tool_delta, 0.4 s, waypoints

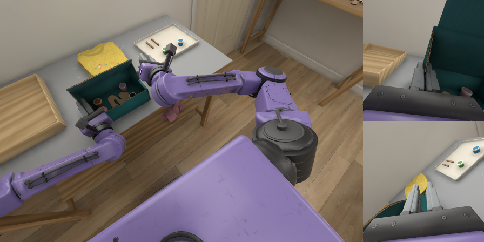R -130 364 448, -45 21 87, 83 46 32, 18. L -365 451 314, -65 -11 75, 76 -3 65, 7. Base. Camera 553, 0 88 47, 100 0 0

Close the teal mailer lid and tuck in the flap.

R533483527481479530519 L499500500500500500499 B500500500
